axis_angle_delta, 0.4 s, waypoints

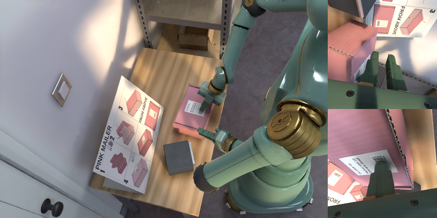R 387 37 844, 27 42 -87, -96 5 -28, 0. L 334 160 885, 96 -12 -25, 26 4 96, 14. Base. Camera 87 633 2153, 31 -35 -88, -88 -47 -12

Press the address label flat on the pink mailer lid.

right position: 0.0 0.0 0.1; rotation: -0.85 0.52 -0.06 0.3
left position: 0.1 0.2 0.4
base: 0.0 0.0 0.0
